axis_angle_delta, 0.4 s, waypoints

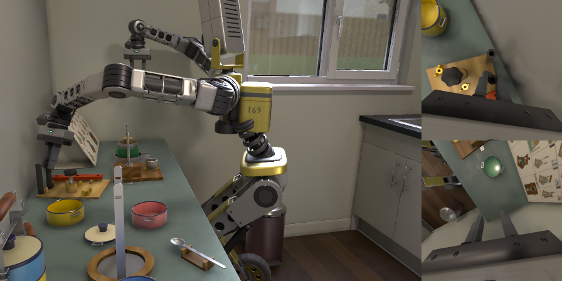R 459 -220 343, 0 0 -100, 99 13 0, 36. L 583 305 90, 12 37 -92, 95 -30 0, 17. Base. Camera -85 1312 465, 13 -96 -25, -99 -14 3

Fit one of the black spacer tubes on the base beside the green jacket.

left position: 0.0 0.0 1.5; rotation: -0.01 0.04 -1.00 0.5; gripper: 1.1
base: 0.0 0.0 0.0
